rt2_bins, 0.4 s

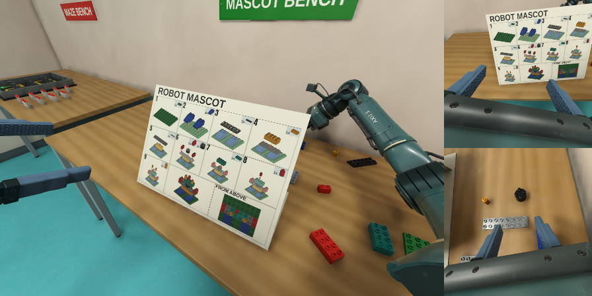R 599 -446 88, 46 48 -75, 71 -71 -2, 58. L 404 139 256, 61 -67 -42, -79 -54 -28, 110. Base. Camera 113 -27 415, 79 -25 -57, -30 -95 0

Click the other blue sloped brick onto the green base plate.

0 121 82 115 128 127 111 120 128 128 128 128 128 128 0 128 128 128
